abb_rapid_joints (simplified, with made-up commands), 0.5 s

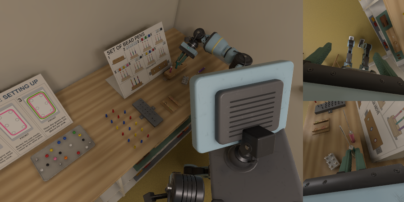R joints 135 112 -103 70 -43 89 86, 297 -677 864, 50 58 -64, 76 -65 1, 11. L joints 152 38 -78 124 125 -100 92, 339 135 1045, 0 0 -100, 0 -100 0, 110. Torso joints 309. Base. Camera 455 220 1741, -1 -55 -83, -99 -10 8
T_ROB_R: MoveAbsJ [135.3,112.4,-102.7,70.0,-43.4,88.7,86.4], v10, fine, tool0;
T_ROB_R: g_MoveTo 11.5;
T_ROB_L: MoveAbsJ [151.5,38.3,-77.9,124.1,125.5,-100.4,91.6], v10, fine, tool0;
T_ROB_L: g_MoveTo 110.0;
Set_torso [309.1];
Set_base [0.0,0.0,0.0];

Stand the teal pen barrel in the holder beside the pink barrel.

T_ROB_R: MoveAbsJ [135.4,112.3,-104.7,69.7,-42.6,87.6,85.0], v30, fine, tool0;
T_ROB_R: g_MoveTo 0.4;
T_ROB_L: MoveAbsJ [151.4,38.3,-77.9,124.2,125.4,-100.4,91.6], v10, fine, tool0;
